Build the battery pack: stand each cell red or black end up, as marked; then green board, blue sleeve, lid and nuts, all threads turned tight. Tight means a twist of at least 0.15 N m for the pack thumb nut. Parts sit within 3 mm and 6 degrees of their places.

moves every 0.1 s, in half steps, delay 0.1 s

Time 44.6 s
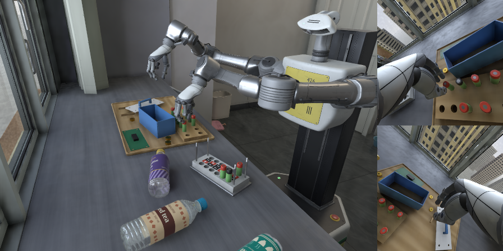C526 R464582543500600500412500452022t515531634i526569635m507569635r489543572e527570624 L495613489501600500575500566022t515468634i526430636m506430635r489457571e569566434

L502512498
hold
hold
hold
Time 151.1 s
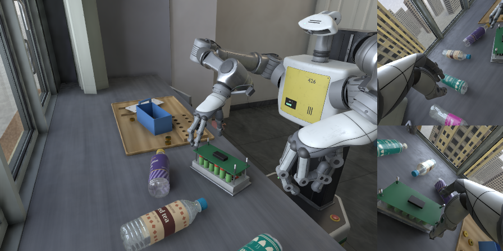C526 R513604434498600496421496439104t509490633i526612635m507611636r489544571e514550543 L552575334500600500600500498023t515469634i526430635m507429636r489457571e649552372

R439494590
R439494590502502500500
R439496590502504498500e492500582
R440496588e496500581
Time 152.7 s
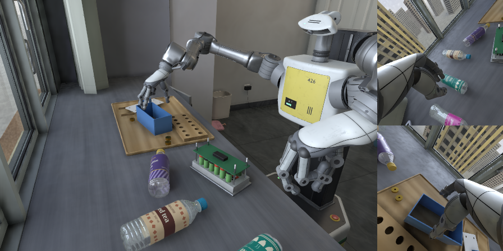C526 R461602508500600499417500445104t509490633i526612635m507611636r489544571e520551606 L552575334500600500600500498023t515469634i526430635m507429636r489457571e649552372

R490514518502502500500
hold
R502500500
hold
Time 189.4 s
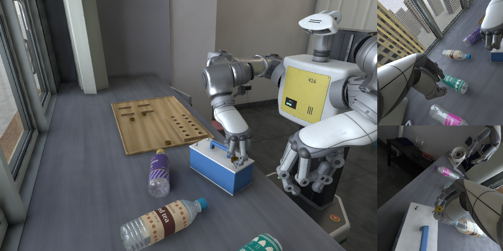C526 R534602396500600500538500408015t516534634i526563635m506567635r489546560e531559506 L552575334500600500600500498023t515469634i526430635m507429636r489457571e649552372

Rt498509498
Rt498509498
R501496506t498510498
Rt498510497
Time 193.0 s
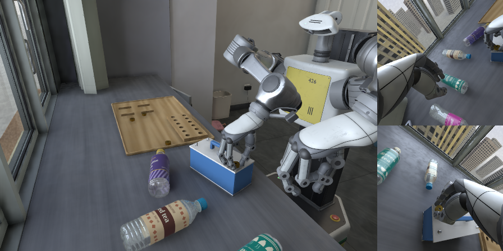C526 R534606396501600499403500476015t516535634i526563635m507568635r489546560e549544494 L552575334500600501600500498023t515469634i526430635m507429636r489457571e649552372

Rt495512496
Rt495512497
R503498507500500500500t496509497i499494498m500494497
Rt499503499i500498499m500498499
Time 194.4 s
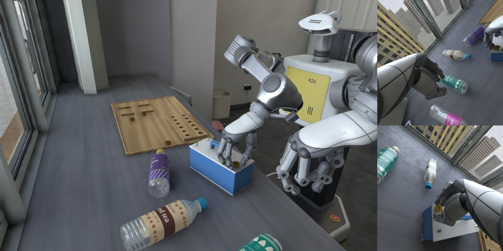C526 R534606397500600500403500477025t515530634i526569635m507574635r489546560e550544493 L552575334500600500600500498023t515469634i526430635m507429636r489457571e649552372

R502492502t500499500r500499507
R501474504t500499500r500499506
R499452506r500499505
R491428515
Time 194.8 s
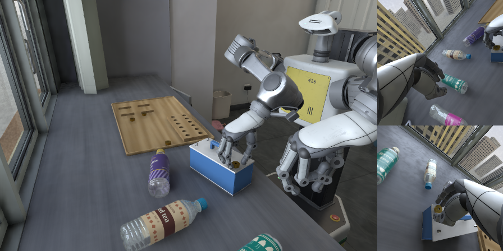C526 R534604397500600500403501477027t515529634i526572635m507573635r489544568e550543493 L552575334500600500600500498023t515469634i526430635m507429636r489457571e649552372

R480420529
R461452555500502500500e467466544
R444490579500504500500e445476563
R434516589e435488571
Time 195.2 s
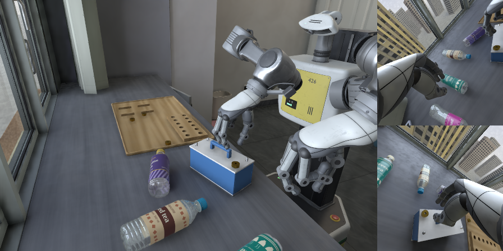C526 R530591402500600500403500477027t515529634i526572635m507573635r489544571e547536499 L552575334500600500600500498023t515469634i526430635m507429636r489457571e649552372

R434524589500502500500
R436526589502504500500
R436528587
R434528587500502498500e451508572
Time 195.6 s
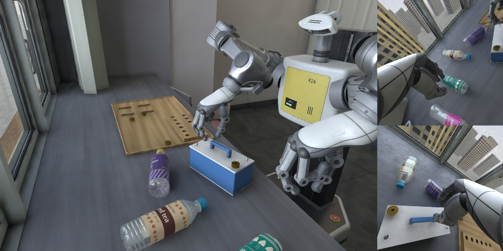C526 R515596421500600500402500480027t515529634i526572635m507573635r489544571e533534516 L552575334500600500600500498023t515469634i526430635m507429636r489457571e649552372

R434528587500504498500
R436526587
R436526589502504500500
R434526589
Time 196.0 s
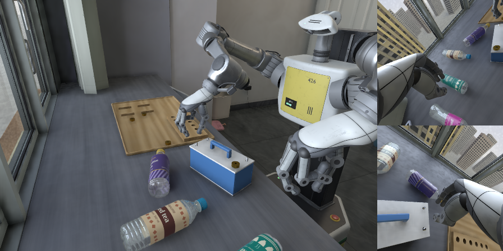C526 R501602439500600500402500482027t515529634i526572635m507573635r489544571e523535534 L552575334500600500600500498023t515469634i526430635m507429636r489457571e649552372

R434526587500502500500e474514572
R436528587500504500500
R439528584
R450544568
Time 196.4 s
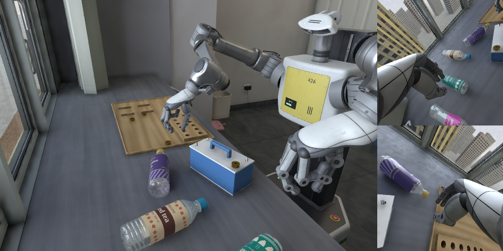C526 R487608457500600500401500484027t515529634i526572635m507573635r489544571e517538551 L552575334500600500600500498023t515469634i526430635m507429636r489457571e649552372

R466556546500502500500
R483554525e490526508
R494540509e493522495
R502518502e495514493
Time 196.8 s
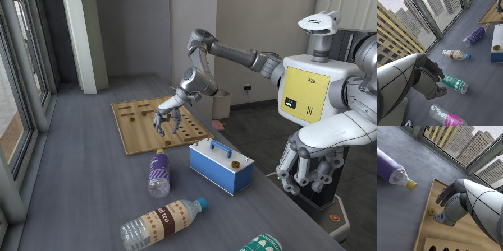C526 R479619468500600500401500485027t515529634i526572635m507573635r489544571e513544559 L552575334500600500600500498023t515469634i526430635m507429636r489457571e649552372

R502506502
hold
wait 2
R502498502
hold
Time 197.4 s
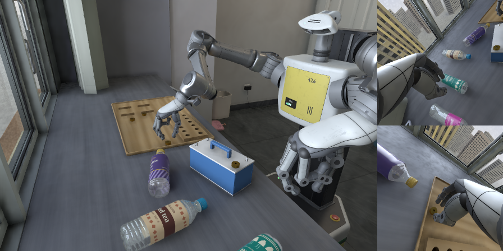C526 R479621468500600500401500485027t515529634i526572635m507573635r489544571e513546559 L552575334500600500600500498023t515469634i526430635m507429636r489457571e649552372

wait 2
R500514500
R500528498
R500532498
R500524500
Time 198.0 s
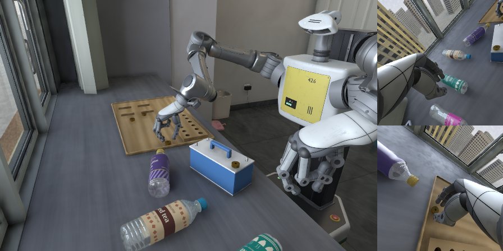C526 R479624467500600500401500485027t515529634i526572635m507573635r489544571e512548558 L552575334500600500600500498023t515469634i526430635m507429636r489457571e649552372

R502512500
R502502502
hold
hold
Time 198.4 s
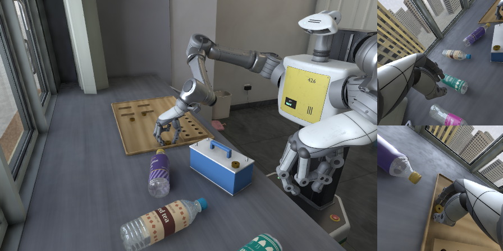C526 R479628467500600500401500485027t515529634i526572635m507573635r489544571e512550557 L552575334500600500600500498023t515469634i526430635m507429636r489457571e649552372

Ri500498500m500498500
Rt500503501i500495500m500495500
hold
Rt501504500i500495500m500495500
Rt501506500i500495500m500495500
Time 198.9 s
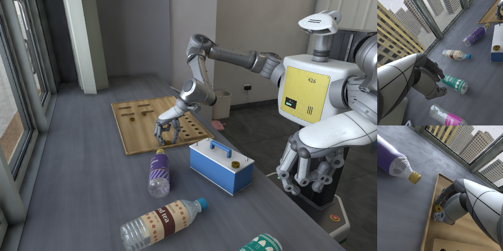C526 R479628467500600500401500485020t515531635i526567635m507568635r489544571e512550557 L552575334500600500600500498023t515469634i526430635m507429636r489457571e649552372

Rt501503500i500495500m500498500
Rt500501500i499495500m500501500
Rt501506498i499498499m500497498
Rt501512496i499496498m499493497r500500498
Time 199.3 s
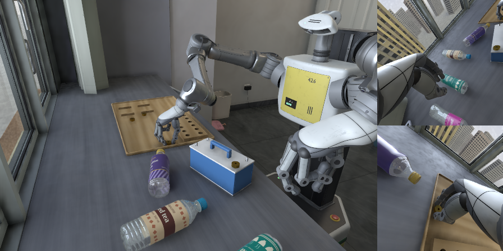C526 R479628467500600500401500485018t515532635i526564636m507567635r489544571e512550557 L552575334500600500600500498023t515469634i526430635m507429636r489457571e649552372

Rt501514496i499496498r500500497
R502496502t501513497i499495498r500500497
R502476502t501512497i499494498r500500497
R500452500t501512497r500500497
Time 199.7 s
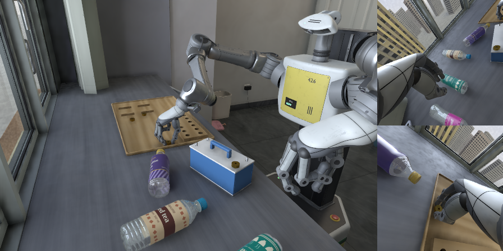C526 R479628467500600500401500485015t516534634i526565635m506566635r489544568e512550557 L552575334500600500600500498023t515469634i526430635m507429636r489457571e649552372

R504426499500498500500t501512497r500500497e512462500
R511410494500494500500t501512496r500501497e516452499
R529408475500482500500t501513496i498493498r500501497e518454493
R547422458500472500500t501513496r500501497e515464485
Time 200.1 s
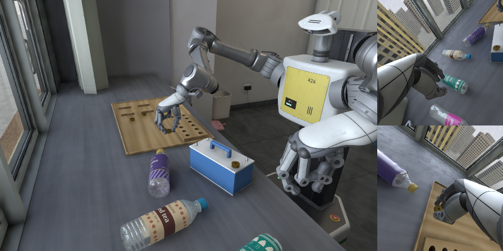C526 R481611465500600500402500482015t516534634i526565635m506566635r489545564e514542558 L552575334500600500600500498023t515469634i526430635m507429636r489457571e649552372

R557450448500466500500t500513496m500494498e511480478
R562470445500462500500t500514496i498492497r500501498e507490473
R564484443500462498500t500515496m500493498e506496471
R564484443498462498500t500515495i498491497m500493497r500501499e506498469
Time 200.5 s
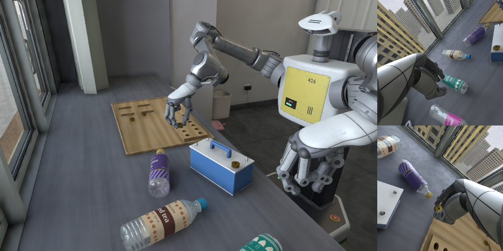C526 R493602454500600501410500457015t516534634i526565635m506566635r489546561e517536555 L552575334500600500600500498023t515469634i526430635m507429636r489457571e649552372

R564484443498462500500t500515495
R564484443498462500500t500516495
R564486443500462500500t500515495
R564486443498460500500t500515495e508502459
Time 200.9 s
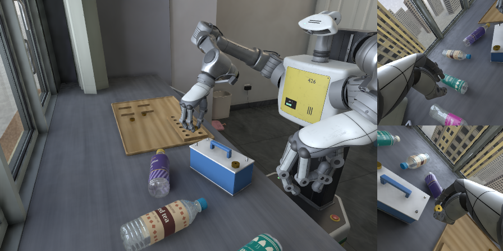C526 R506599441500600501425500434015t516534634i525565635m506565635r489546560e518535548 L552575334500600500600500498023t515469634i526430635m507429636r489457571e649552372

R564484443498460500500t500515495e510500457
R564484443498462498500t500515495e511504455
R564484443498462500500t499515495e511508453
R564484443498462500500t499515496e514508450
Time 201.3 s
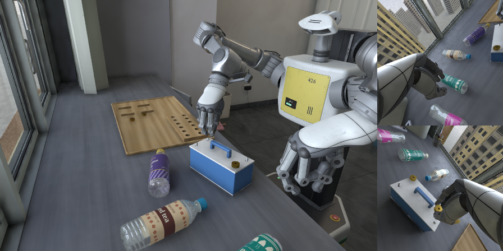C526 R520596428500600501448501415015t516534634i525565635m506565635r489546560e521535540 L552575334500600500600500498023t515469634i526430635m507429636r489457571e649552372

R564484443500462500500t499515496e516508448
R564484443498462500500t499515496e519510447
R564486443498462500500t499516495
R561490447498464500500t499516495
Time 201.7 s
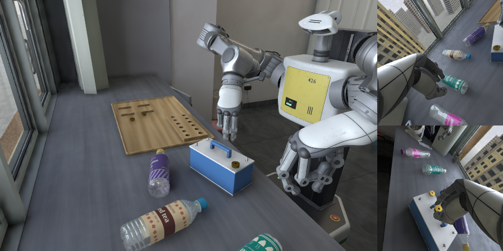C526 R534594415500600501474500403015t516534634i525564635m506565635r489546560e525536529 L552575334500600500600500498023t515469634i526430635m507429636r489457571e649552372

R552512455500468500500t499516495
R539534467500476500500t499516495
R522542482498488500500t498516495
R507538497498496500500t498515495
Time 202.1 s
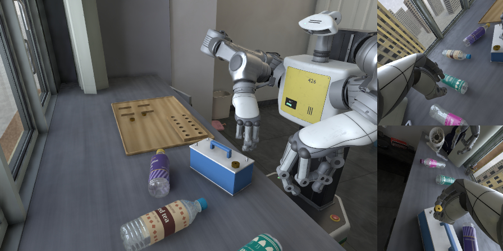C526 R544599406500600501495501400015t516534634i525565635m506565635r489546560e528542518 L552575334500600500600500498023t515469634i526430635m507429636r489457571e649552372

R501520504t498515495
R501504504t498515495
Rt498515495
Rt498515496
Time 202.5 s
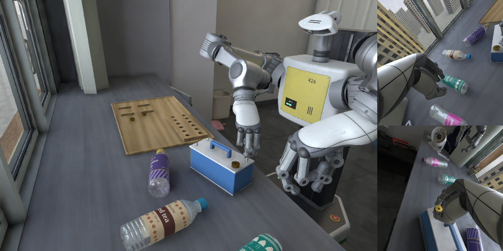C526 R544602406500600501495501400015t516534634i525565635m506565635r489546560e527544518 L552575334500600500600500498023t515469634i526430635m507429636r489457571e649552372

R500500502t498515496
R501504504t497515496
R503508505t497516495i499492497
R501508504t497516495e501504496
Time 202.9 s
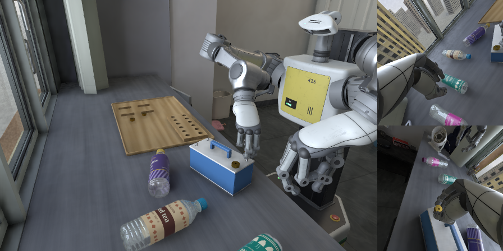C526 R544603406500600501495500400015t516534634i525564635m506565635r489546560e527544518 L552575334500600500600500498023t515469634i526430635m507429636r489457571e649552372

R502506502t497516495m501494498e503500496
R502504502t497516495
R502504502t497516495m500494498
R501504504t497516495
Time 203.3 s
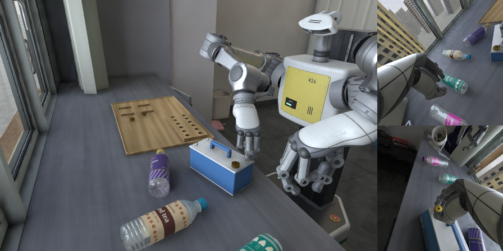C526 R544604406500600500495500400015t516534634i526564635m507565635r489546560e527544518 L552575334500600500600500498023t515469634i526430635m507429636r489457571e649552372

Rt497515495
Rt497515495
Rt497515495
R502498502t496515495
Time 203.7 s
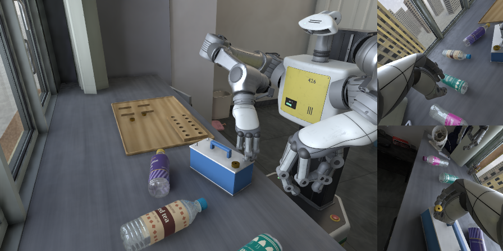C526 R544605406500600501495501400015t516534634i526565635m507566635r489546560e527544518 L552575334500600500600500498023t515469634i526430635m507429636r489457571e649552372

R502502502t496515495m500493497
R502506502500506500500t496515495
R501506504500542500500t496515495
R501502504500580500500t496515495
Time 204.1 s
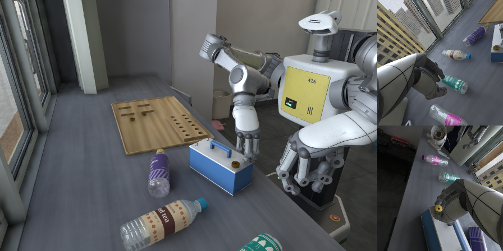C526 R544606406500600501490501401015t516534634i526565635m507566635r489546560e527545518 L552575334500600500600500498023t515469634i526430635m507429636r489457571e649552372

R504498503500600500500t496514495
R504500503500608502500t496514496i498491497
R502500502500610502500t496514495e574478425
R502498502500612502500t496514496
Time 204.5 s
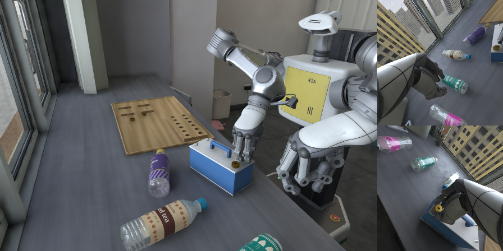C526 R544606406501600500426501433015t516534634i526565635m507566635r489546560e534539510 L552575334500600500600500498023t515469634i526430635m507429636r489457571e649552372

R502498502502612502500t496515496
R504498503502608502500t496515496m500494498
R503498505502576502500t496516495
R503498505502532502500t496516495
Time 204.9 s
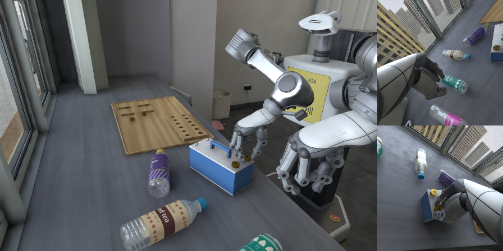C526 R544606406500600500400500504015t516534634i526564635m507566635r489546560e551539494 L552575334500600500600500498023t515469634i526430635m507429636r489457571e649552372

Rt496515495
Rt496515495
Rt496513496i498493498m500494498
Rt498505499i499497499m500498499
Rt500499500i500500499m499500500
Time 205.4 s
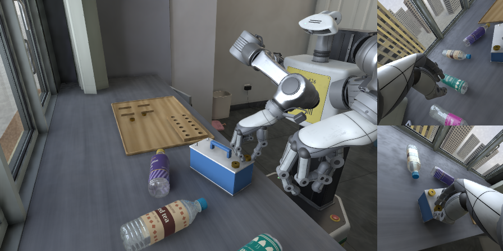C526 R544606406500600500401500511017t516533634i527566635m507567636r489546560e555540491 L552575334500600500600500498023t515469634i526430635m507429636r489457571e649552372

Ri500501500m500501500
Rt500499500
Rt500499500i500501500m500501500
Rt500498500i500502500m500502500
Rt499495500i500506500m500506500r500499502
Rt499497500i499507500r500499505
Ri499504500r500499506
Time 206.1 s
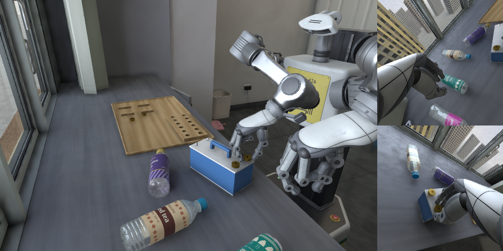C526 R544606406500600500401500511026t515529634i527571635m507571636r489546561e555541491 L552575334500600500600500498023t515469634i526430635m507429636r489457571e649552372

Rr500499506
R500496502i500499500r500499505
R500494502r500499504
R501478504r500499503
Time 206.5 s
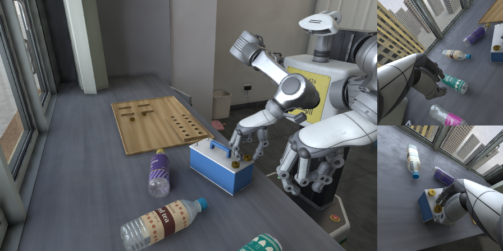C526 R544606406500600501401500511028t515528634i526573635m507573635r489544570e555541491 L552575334500600500600500498023t515469634i526430635m507429636r489457571e649552372

R499460504
R488444518500496500500
R471440535500492500500
R450460557500486500500
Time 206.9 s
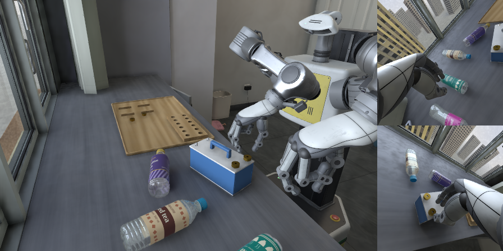C526 R542597408499600501400499508028t515528634i526573635m507573636r489543571e554537493 L552575334500600500600500498023t515469634i526430635m507429636r489457571e649552372

R435492573500482500500
R427510579500480500500
R425514579500480500500e425498589
R427512579500478500500e433500591
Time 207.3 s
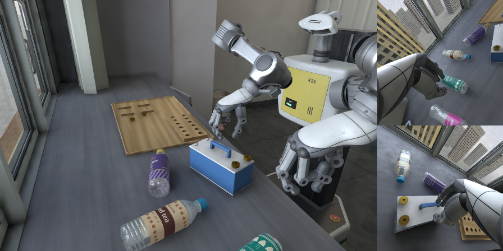C526 R526596424499600500400499493028t515528634i526573635m507573636r489543571e536532514 L552575334500600500600500498023t515469634i526430635m507429636r489457571e649552372

R427512581500478498500e436506595
R427512581500480498500e443512595
R427514579500480500500e448516596
R427512579500480500500e457518595
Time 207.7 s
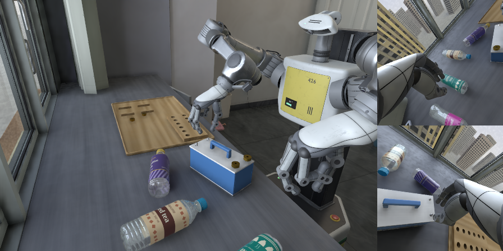C526 R512599439500600500402500479028t515528634i526573635m507573636r489543571e526532530 L552575334500600500600500498023t515469634i526430635m507429636r489457571e649552372

R427514581500478500500e462520599
R427514581500478500500e468522598
R427512579500480500500e475522595
R427512579500480500500e480524592
